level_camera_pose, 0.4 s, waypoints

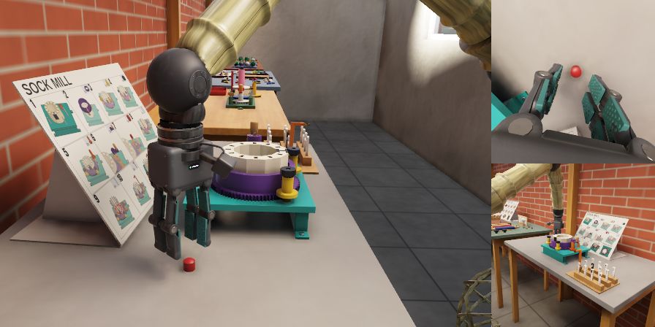R -86 297 573, 0 100 0, -69 0 -72, 43. Base. Camera 346, 1 30 95, 100 -3 0
R478574393500600500431500428043 B500500500

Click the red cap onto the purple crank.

R478581393500600500431500428033
